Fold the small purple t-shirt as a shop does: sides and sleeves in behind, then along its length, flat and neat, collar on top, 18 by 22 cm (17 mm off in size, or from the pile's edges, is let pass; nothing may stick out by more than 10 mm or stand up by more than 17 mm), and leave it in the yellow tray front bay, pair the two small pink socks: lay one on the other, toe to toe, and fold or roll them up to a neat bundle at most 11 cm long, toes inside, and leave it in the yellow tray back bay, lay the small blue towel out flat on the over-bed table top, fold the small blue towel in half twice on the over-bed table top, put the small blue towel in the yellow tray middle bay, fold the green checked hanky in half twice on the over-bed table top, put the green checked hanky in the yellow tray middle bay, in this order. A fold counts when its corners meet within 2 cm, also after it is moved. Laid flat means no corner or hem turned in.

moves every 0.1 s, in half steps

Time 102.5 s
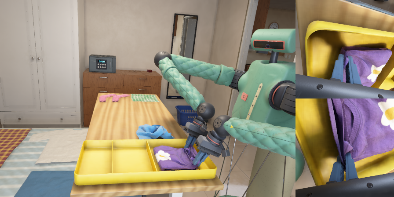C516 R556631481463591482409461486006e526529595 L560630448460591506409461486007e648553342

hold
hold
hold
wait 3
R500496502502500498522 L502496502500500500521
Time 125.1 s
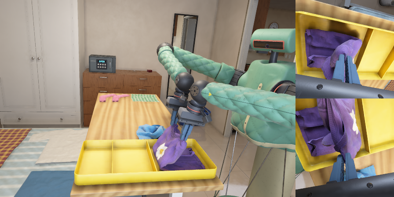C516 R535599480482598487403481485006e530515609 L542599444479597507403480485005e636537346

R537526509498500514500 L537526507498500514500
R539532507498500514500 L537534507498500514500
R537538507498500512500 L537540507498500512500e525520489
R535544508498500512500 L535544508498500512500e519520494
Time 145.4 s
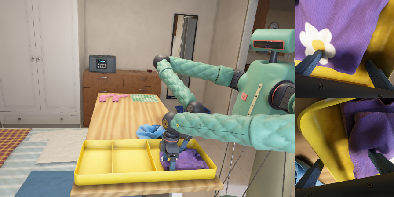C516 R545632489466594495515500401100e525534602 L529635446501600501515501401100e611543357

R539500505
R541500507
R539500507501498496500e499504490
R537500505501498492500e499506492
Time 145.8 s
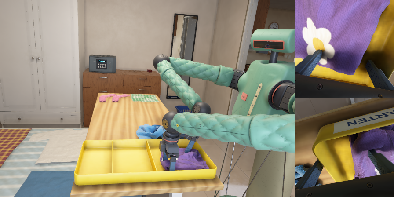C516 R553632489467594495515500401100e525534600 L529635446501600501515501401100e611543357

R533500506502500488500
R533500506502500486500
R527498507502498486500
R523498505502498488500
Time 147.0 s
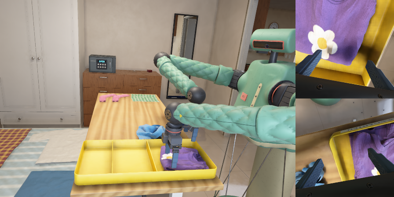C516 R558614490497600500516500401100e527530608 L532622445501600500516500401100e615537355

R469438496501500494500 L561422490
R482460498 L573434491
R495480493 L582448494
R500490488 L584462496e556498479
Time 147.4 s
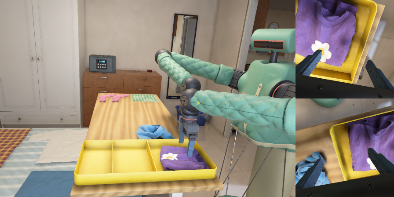C516 R553605489500600500516500401100e528526610 L547608443500600500515500401100e629535349

R502496488 L576474497
R503498492 L561486500
R504498498 L539494503
L521496503
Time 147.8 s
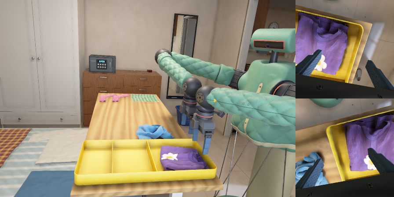C516 R553605486500600500516500401100e527526607 L560605442500600500515500401100e639536346

hold
hold
R502498502
hold
R500498502500500500460 L502496502500500500460
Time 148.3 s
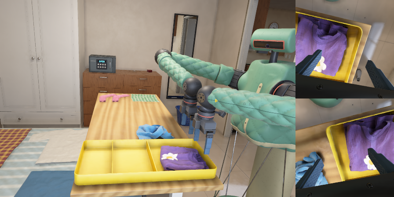C516 R553605486500600500516500401100e527526607 L560605442501600500515500401100e639536345

R496498500500500500460 L496498502498500500460
R488500500498500500460 L486500502498500500460
R476504499498500500460 L472502500500500500461
R463508497500500500465 L457506497
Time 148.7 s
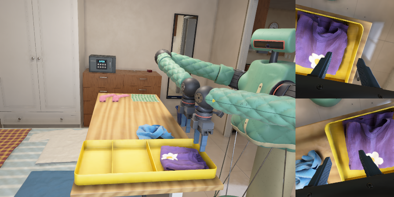C516 R550605486500600500516500401060e527527608 L557605442501600499515499401045e637535346

R449514494 L443514495e459498513
R440524491 L435522492e448496521
R441532493 L431528495e448502519
R447538493 L433534496e444512521
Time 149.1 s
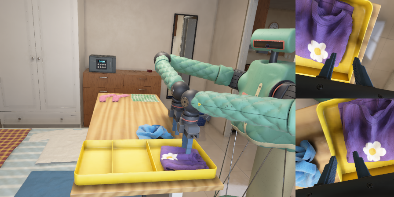C516 R538611484500600500516500401036e526532607 L543610440501600500515500401038e628535350

R453546494 L439542496e450514518
R459550495 L447550497e450516520
R471558498 L461558497e460522515
R484564500 L474564499e462530515
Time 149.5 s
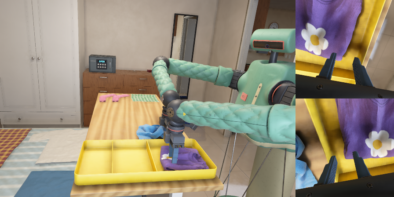C516 R529623482501600500516500401036e525539605 L531622439501600500515499401038e619538353

R492554501 L490558501e473528509
R498542500 L498548502e481522506
R502528502 L502530502
R502516504 L500518502
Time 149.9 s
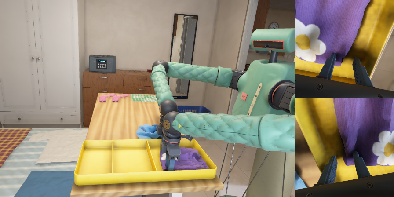C516 R527633482500600500516500401036e524545604 L529633439501600500515499401038e616542354

R502504502
R502502502
L502500502
hold
hold
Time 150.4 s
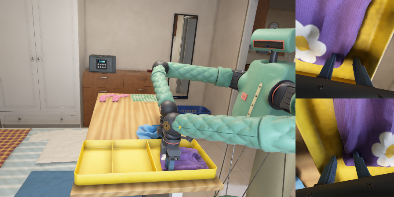C516 R527634482500600500516500401036e524545604 L529634439501600500515500401038e615542354

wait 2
R500500502
R498500502 L500500502
R496500502 L498500500
R492500501 L496498500
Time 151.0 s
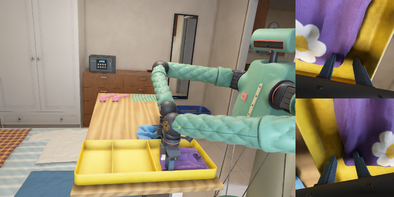C516 R527634482500600500516500401036e524545604 L529634439501600500515500401038e615543354

R488500500 L496500500
R486500500 L494500499
R486500500 L494498499
R486500500 L494500501
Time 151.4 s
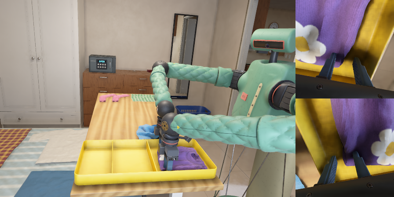C516 R524634482500600500516500401036e524546604 L527634438501600500515500401038e614543355

R484500502 L494500501
R484500502 L494498501
R486500500 L494500501
R486500500 L492500499
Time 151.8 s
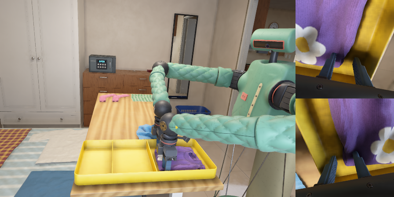C516 R520634481500600500516500401036e524546604 L525634438501600500515500401038e614543355

R488500501e499504490
R490500501e499504490 L496500500
R494500501e499508490
R496500500e499510490
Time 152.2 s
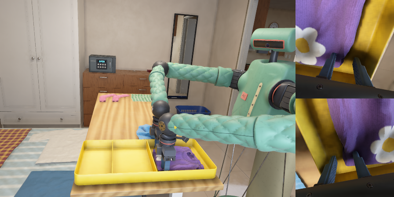C516 R518634481500600500516500401036e524546603 L524634438501600500515500401038e613542356

Re499508492 L500498502
R500500502
hold
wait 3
R502492502 L502492502
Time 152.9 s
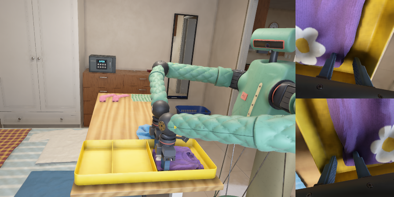C516 R518634481500600500516500401036e524546603 L524634438501600500515500401038e613542356

R502482502 L502482502
R502466502 L502466502
R504450503 L504450501
R517434504 L517432506e508476499
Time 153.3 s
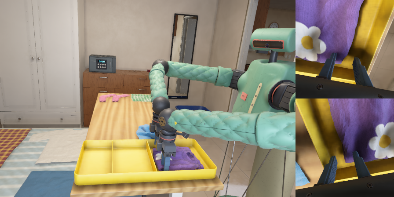C516 R518628481500600500516500401036e525542604 L524628438501600500515500401038e614540355

R533426504 L532424510e516472496
R551430506 L552430512e525482491
R565442506e504468498 L566442514e531488488
R577458506e503476496 L577458517e536494483
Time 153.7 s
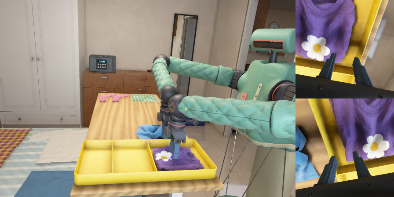C516 R528614482500600500516500401036e526534606 L534614440500600499515499401038e622535352

R582470508e501484494 L581470518e536500485
R586480509 L585478518e536504485
R584484510 L583484518e536506485
R572488509 L570490515e529508488
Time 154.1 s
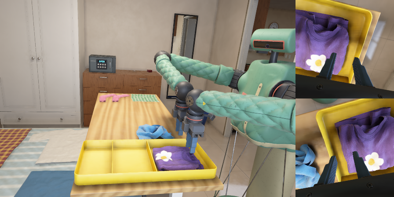C516 R546609483500600500516500401036e527529605 L552609443500600499515499401038e632535348

R558494509 L558494513e521510491
R539498507 L539496509e513506494
R523498505 L523498507
R510498503
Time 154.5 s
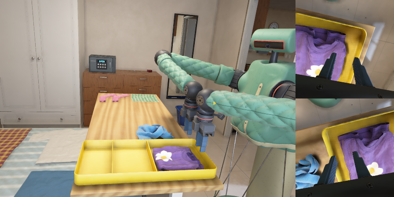C516 R555608484500600500516500401036e527528604 L561608445500600499515499401038e636536346

L504496503
L502496502
hold
R502496502500500500514 L502498502500500500492
